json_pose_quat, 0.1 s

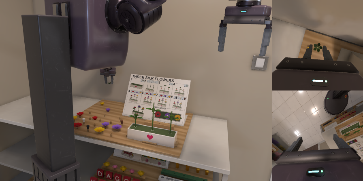R 291 -438 557, 0 0 -100, 0 100 0, 110. L 599 596 192, 27 21 -94, 61 -79 0, 35. Base. Camera -395 -692 622, 68 68 -29, 71 -70 3
{"right": {"position": [0.291, -0.438, 0.557], "rotation": [0.001, 0.001, -1.000, -0.001], "gripper": 0.110}, "left": {"position": [0.599, 0.596, 0.192], "rotation": [0.057, -0.933, -0.316, -0.164], "gripper": 0.035}, "base": [0.000, 0.000, 0.000]}

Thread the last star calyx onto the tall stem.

{"right": {"position": [0.290, -0.437, 0.558], "rotation": [0.001, 0.001, -1.000, 0.000]}, "left": {"position": [0.589, 0.567, 0.200], "rotation": [0.048, -0.945, -0.279, -0.166], "gripper": 0.033}}
